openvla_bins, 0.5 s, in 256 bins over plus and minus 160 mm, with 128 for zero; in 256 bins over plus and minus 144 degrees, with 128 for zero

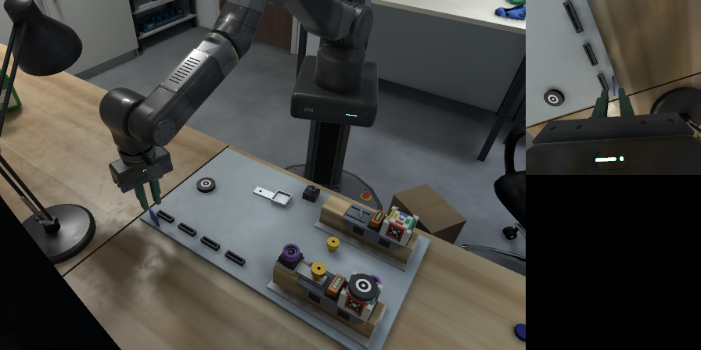R -244 57 830, -1 75 66, -77 42 -49, 18. Base. Camera 1425, 2 -75 -66

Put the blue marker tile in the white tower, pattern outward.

129 130 129 128 128 128 42 128 128 128
